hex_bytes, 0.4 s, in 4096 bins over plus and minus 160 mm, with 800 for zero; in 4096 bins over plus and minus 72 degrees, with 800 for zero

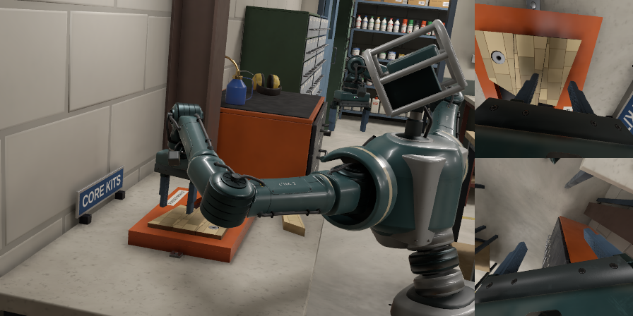R 400 326 1844, 0 100 0, -94 0 -34, 110. L -98 439 1241, -3 100 0, -93 -3 36, 58. Base. Camera 509, 2 24 97, 100 -10 0

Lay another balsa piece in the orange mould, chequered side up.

8008008008008008000005B66036DC8067F77866A1800800800
